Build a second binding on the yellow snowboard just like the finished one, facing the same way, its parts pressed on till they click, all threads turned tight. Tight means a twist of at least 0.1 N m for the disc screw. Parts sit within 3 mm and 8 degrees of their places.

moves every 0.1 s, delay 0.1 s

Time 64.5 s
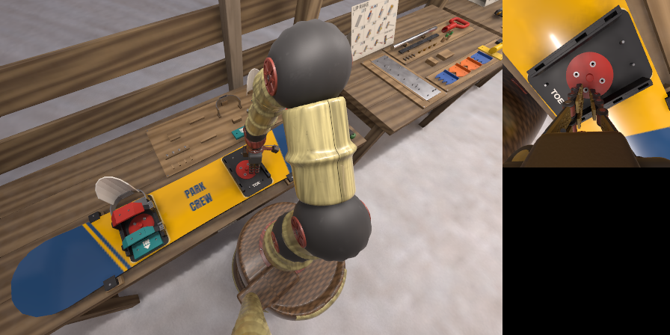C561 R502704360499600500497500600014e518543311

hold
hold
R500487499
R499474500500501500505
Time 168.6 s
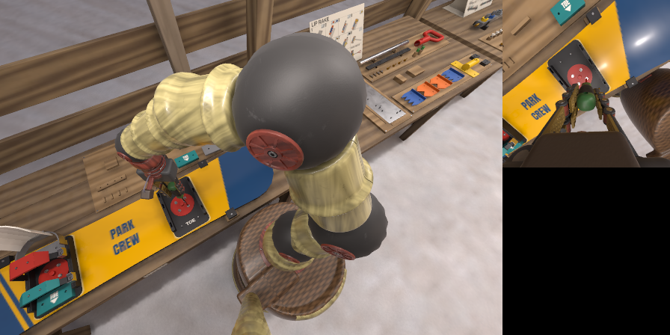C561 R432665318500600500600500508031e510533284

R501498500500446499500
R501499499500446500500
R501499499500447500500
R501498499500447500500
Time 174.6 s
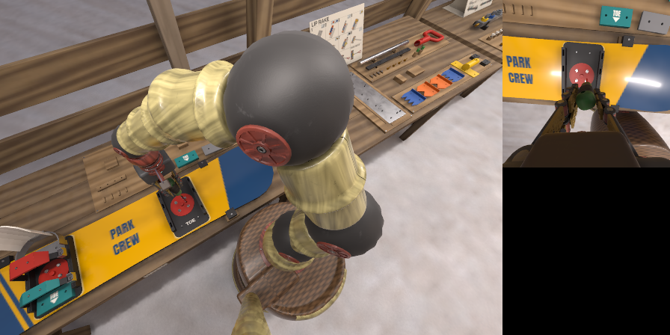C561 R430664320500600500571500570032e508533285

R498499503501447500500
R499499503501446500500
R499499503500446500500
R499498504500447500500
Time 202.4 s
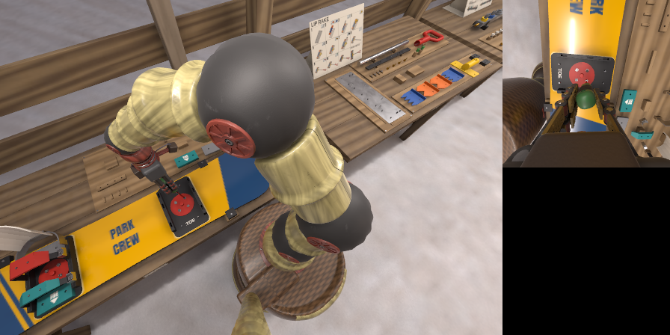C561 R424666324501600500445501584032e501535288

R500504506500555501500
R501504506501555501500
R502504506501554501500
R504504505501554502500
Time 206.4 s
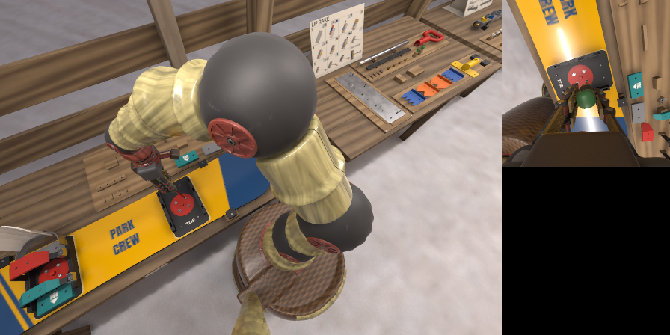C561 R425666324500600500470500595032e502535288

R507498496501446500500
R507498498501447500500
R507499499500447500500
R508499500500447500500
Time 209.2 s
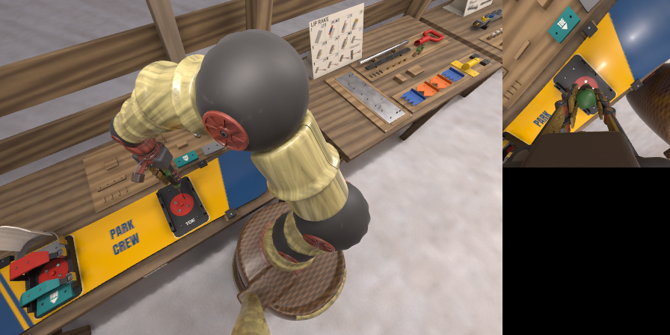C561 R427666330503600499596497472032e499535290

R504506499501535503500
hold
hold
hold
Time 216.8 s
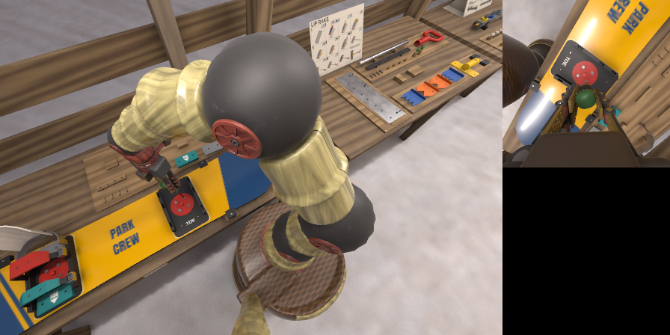C561 R426666323500600499407500536032e502535288

R503497498501497500500
R505496497501479500500
R508496498501459500500
R509497500500450500500
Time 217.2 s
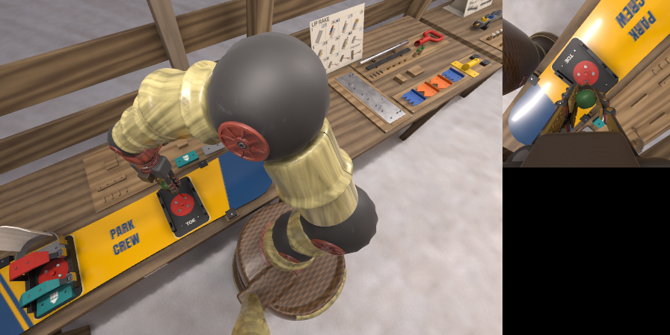C561 R427666322500600500401500515032e504534287

R508498501500451500500
R505502501500469500500
R502505500500493500500
R499504499500520500500
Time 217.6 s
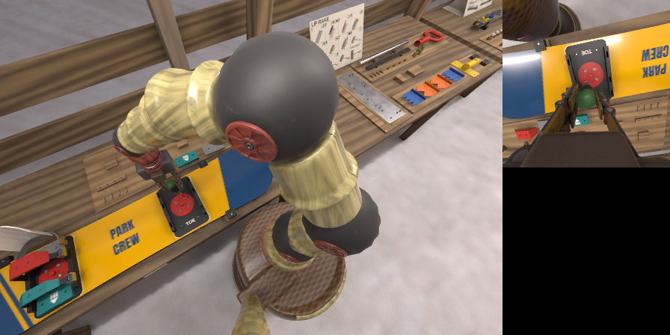C561 R429666322500600500408500461032e505534286

R496501499501541500500
R494501499501551501500
R495501500501550501500
R497501501500532501500
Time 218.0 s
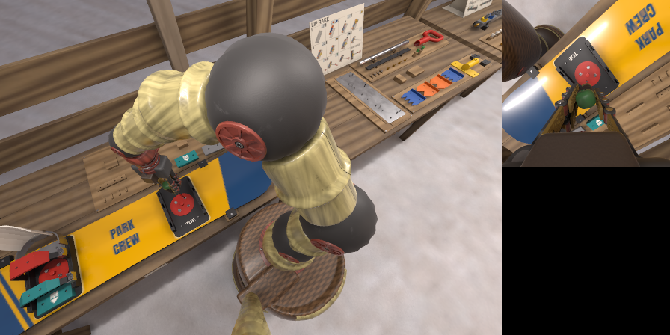C561 R427667322501600500402501518032e503534287

R500501501500512501500
hold
hold
R500501500501516501500
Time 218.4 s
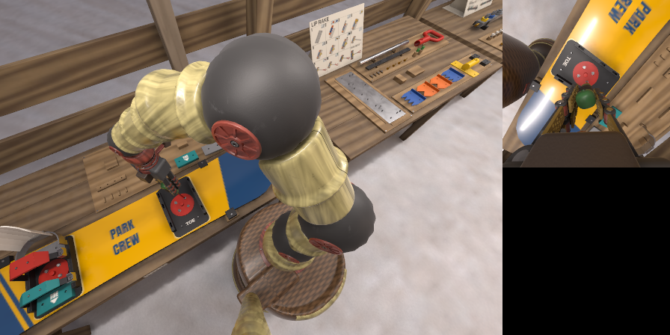C561 R426667322501600499407501536032e502535287

R498500501501530501500
R498500502501536501500
R498500502501534501500
R499500501501522501500
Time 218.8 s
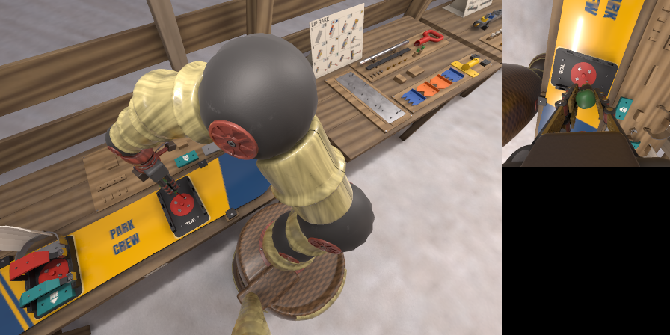C561 R425667323501600500428501569032e502535288

hold
R501500500501503501500
hold
hold
R501499500500499501500
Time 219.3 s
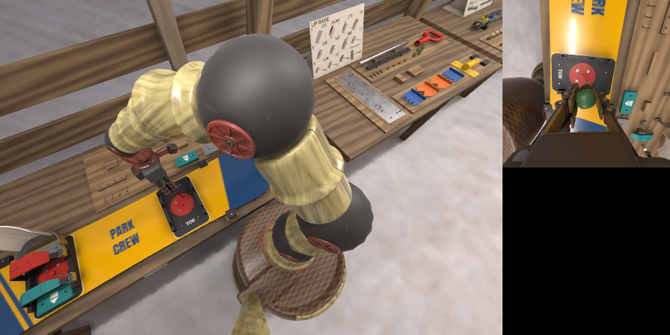C561 R425667323501600500437501577032e501535288

R502497499500496501500
R502491499
R502485499501497501500
R503487499500488500500
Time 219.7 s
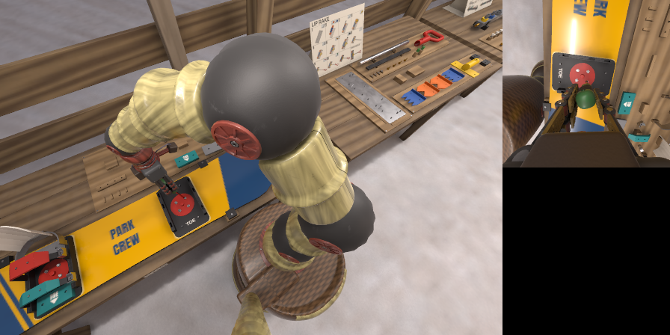C561 R425665323500600500434500575032e503535287

R504495497500477500500
R499499495500470500500
R495499492500467500500
R493498491500466500500
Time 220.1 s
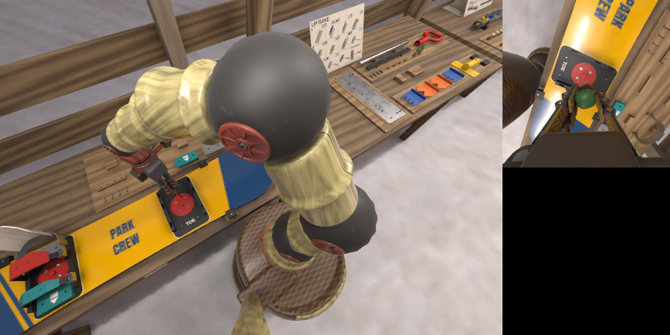C561 R425663321500600500415500552032e504534286

R493499491500465500500
R494499492500465500500
R495499493500465500500
R499498496500465501500
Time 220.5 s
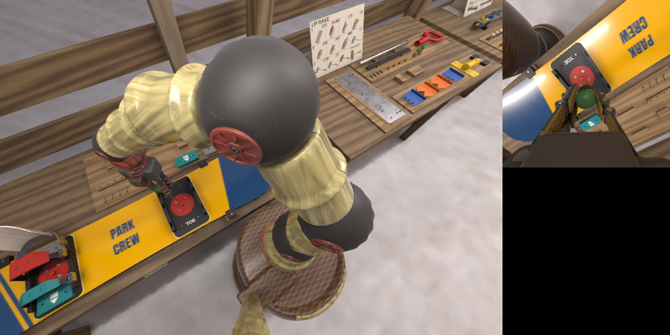C561 R422663318501600500400500503032e502534286

R503498500500468501500
R504498501500480501500
R503499500500493500500
hold
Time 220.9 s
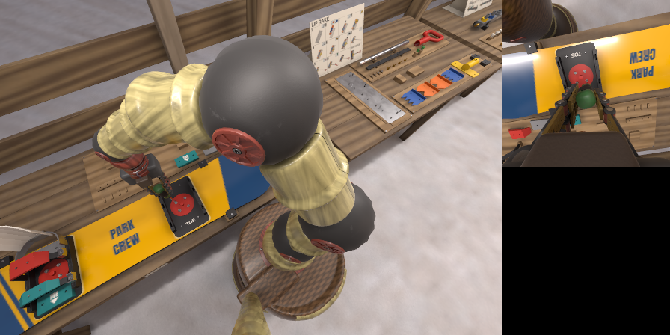C561 R421663317499600500408499461032e502534286

hold
R500499499
R500501499500500500500
R501504499
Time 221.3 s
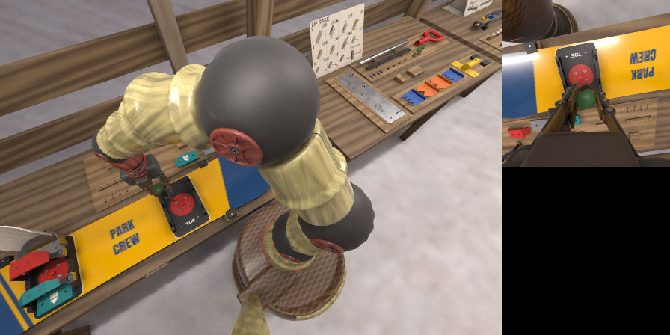C561 R421664317500600500408500460032e502534286

R501505500500503500500
R499503499500522500500
R495501498500542501500
R494500499500551501500
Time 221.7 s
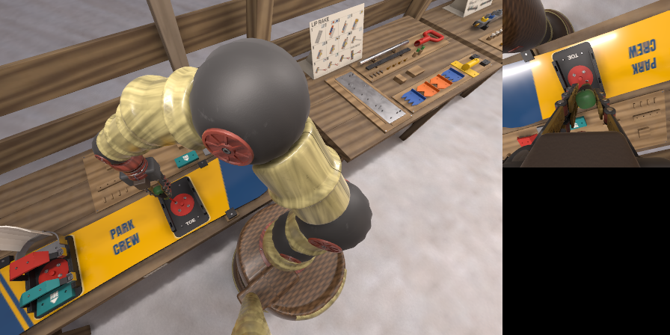C561 R420666317501600500402501481032e500535286

R493500501500553501500
R493500502500554501500
R494500504500554502500
R496500505500554502500
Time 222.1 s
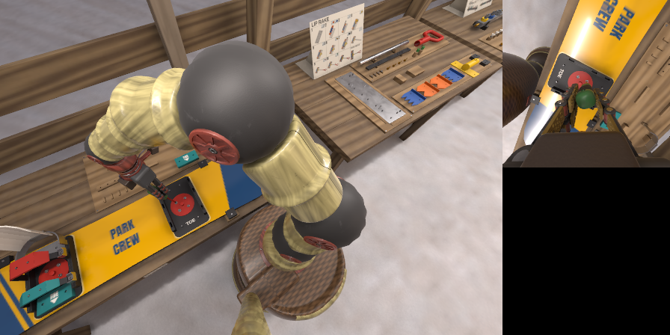C561 R417666317502600500417501556032e497536287

R497500506500554502500
R497500507501554502500
R498500507501554502500
R500500508501554502500
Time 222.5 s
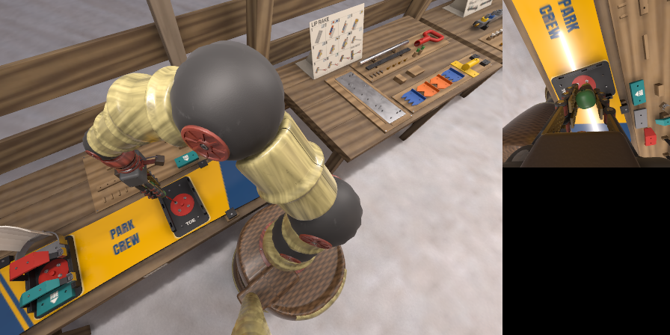C561 R415666319502600499473501596032e495537288

R502500508501554502500
R504500508501554501500
R504500507501550501500
R503500504501532501500
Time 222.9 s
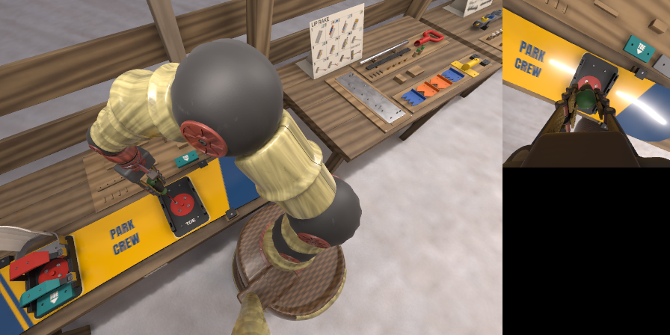C561 R415666323501600499558500581032e494537290

hold
hold
hold
R502496500
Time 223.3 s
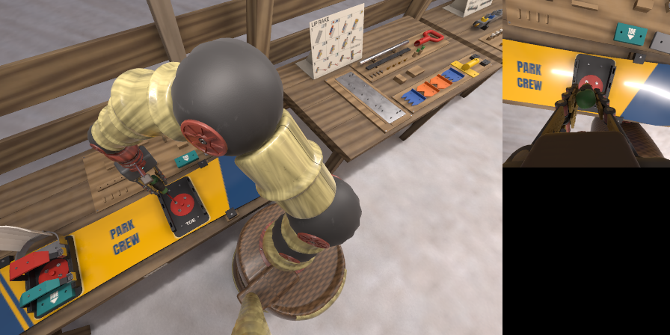C561 R416666323501600499572500569032e495537290

R502493499501497501500
R500493496501478501500
R499496494500458500500
R500498493500449500500
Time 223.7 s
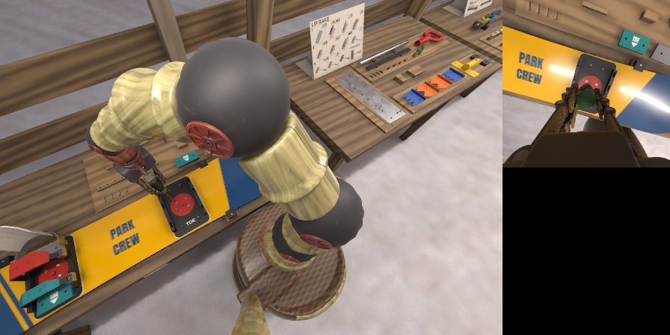C561 R416665322500600500562500578032e496536289

R501498493500447500500
R502498493500447500500
R503498493500447500500
R505498493500447500500
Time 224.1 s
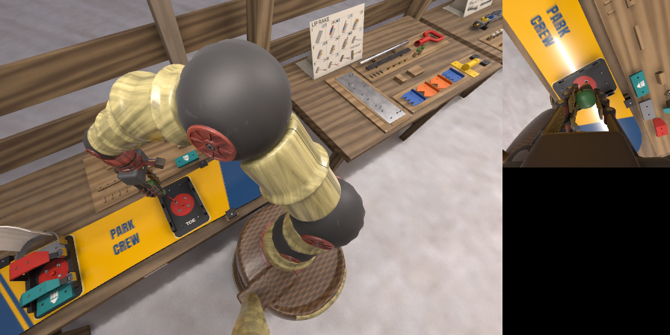C561 R415665319500600500480500598032e496536288

R506498494500447500500
R507499495500446500500
R508499497500446500500
R508498498500447500500
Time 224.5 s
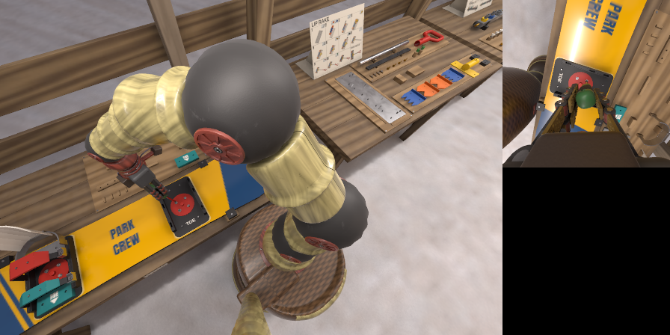C561 R418665317500600500415500553032e498535287

R508497499500447500500
R508498501501447500500
R508499502501450500500
R506502501500469500500
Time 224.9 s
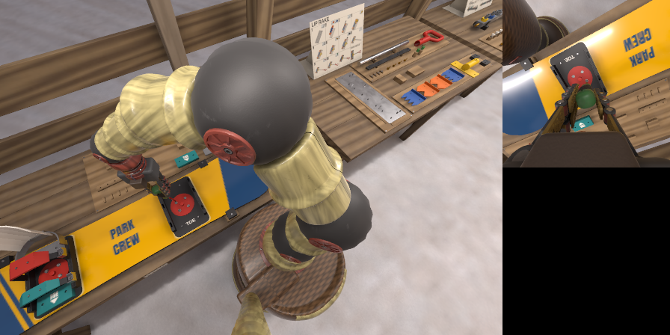C561 R420665317500600500403500478032e500535286

R502504500500492500500
R498503499500520500500
R496504498500542500500
R495504499500552501500
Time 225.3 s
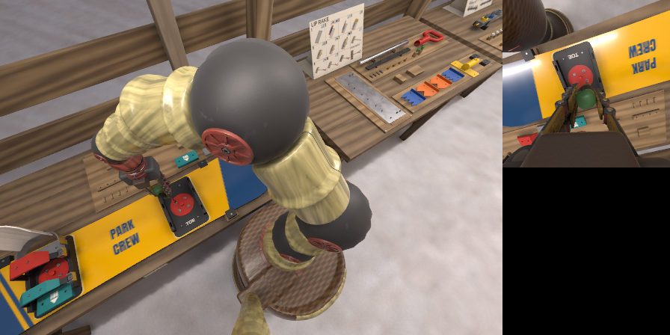C561 R420665317501600500402501480032e499535287

R495504500500554501500
R495504502500555501500
R495503503500555502500
R496503504500554502500
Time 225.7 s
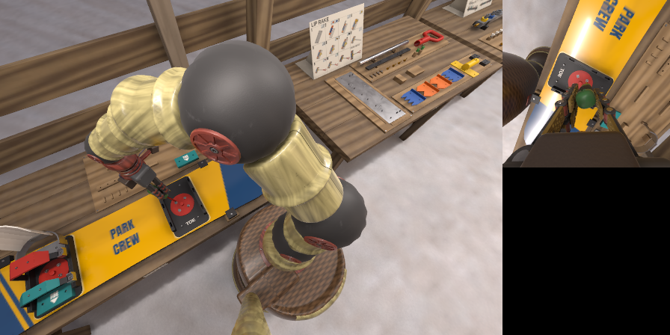C561 R417665318502600500417501556032e497536287

R497503505500554502500
R499503506500555501500
R500502506501555500500
R501502506501554500500
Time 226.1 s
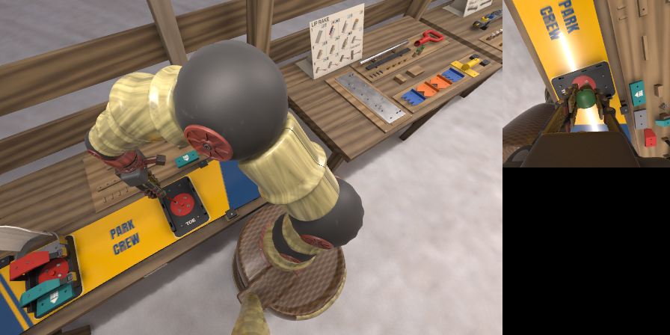C561 R415666320500600499482501598032e495537288

R502502507501554500500
R504502507500555500500
R505502506500555501500
R507502505501554501500
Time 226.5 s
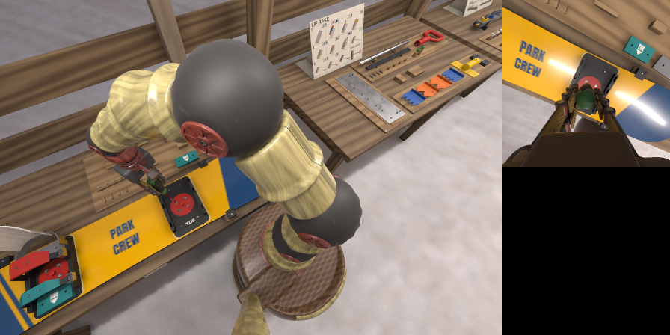C561 R415666323501600499558500581032e495537289

R507502504501554501500
R507502503500555501500
R508502502500555501500
R508502500500555501500
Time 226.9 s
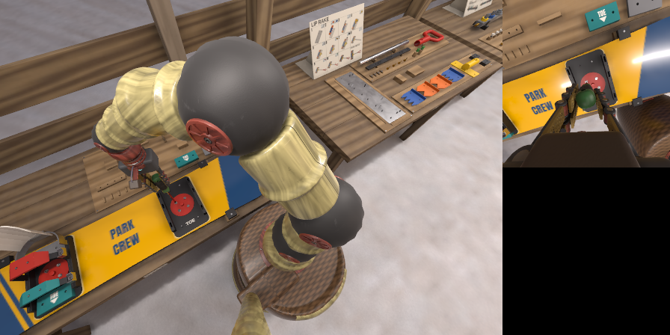C561 R418666324501600500599499516032e496537290

R508502499500555501500
R507502498500555501500
R507502497501554501500
R506502495501554501500
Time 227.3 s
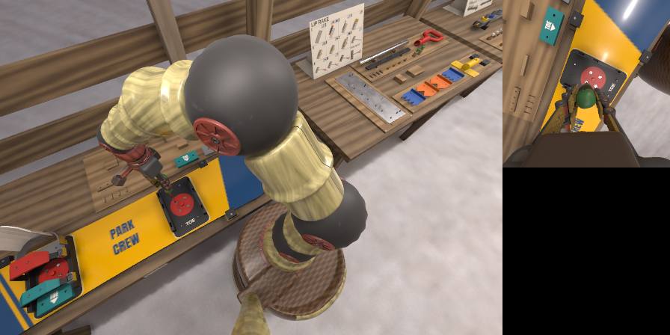C561 R421666324501600499580499440032e497536289

R505502495501551501500
R503502497501533502500
R502502499501513502500
hold
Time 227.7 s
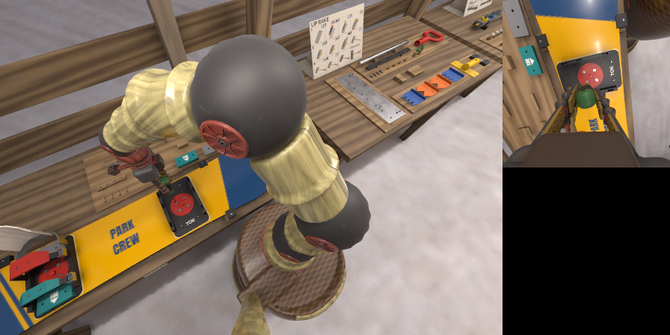C561 R422666323501600499535499406032e499535289

hold
R501498500
R501495500501497501500
R500494503501479501500
